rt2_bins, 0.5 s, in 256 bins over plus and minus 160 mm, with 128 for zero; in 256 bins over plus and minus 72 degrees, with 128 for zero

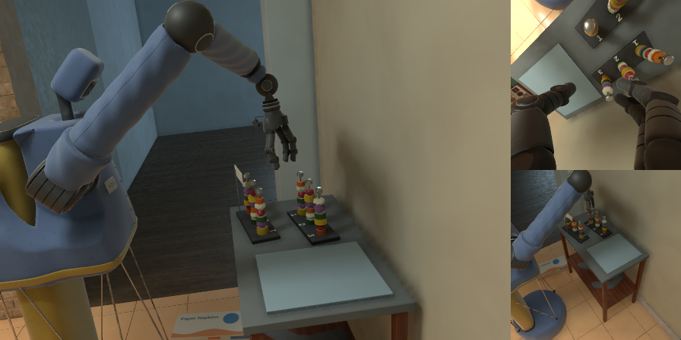R 732 37 309, 12 -9 -99, 60 80 0, 69, tips 0 -47 177, 15 45 178, -15 46 178. Base. Camera 556 -1371 736, 5 95 -31, 99 -8 -9

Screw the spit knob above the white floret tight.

1 128 128 128 128 128 128 139 128 128 128 128 128 128 128 128 128 128 128 128
